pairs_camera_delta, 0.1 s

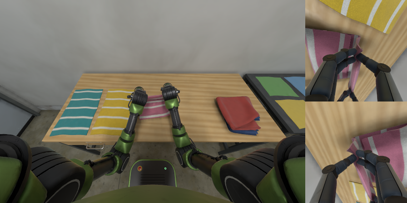R 102 -49 811, 0 28 96, -10 96 -27, 0, tips 0 -7 143, 12 7 144, -12 7 144. L -86 -21 790, 0 27 96, -21 -94 27, 0, tips 0 8 143, 12 -7 144, -12 -7 145. Base. Head 0 54. Camera 1534, 0 -58 -81

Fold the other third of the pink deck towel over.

R: position x=+3 y=+25 z=-9 rotation rx=+2.9 ry=+0.0 rz=+0.0 thumb thumb_x=+0 thumb_y=+17 thumb_z=-9 index index_x=+0 index_y=-12 index_z=-5 middle middle_x=+0 middle_y=-12 middle_z=-6 | L: position x=+3 y=+26 z=-9 rotation rx=+2.9 ry=+0.0 rz=+0.0 thumb thumb_x=+0 thumb_y=-17 thumb_z=-9 index index_x=+0 index_y=+12 index_z=-6 middle middle_x=+0 middle_y=+12 middle_z=-6 | base forward=+0 left=+0 turn_left=+0.0 | head pan=-0.2 tilt=+0.0
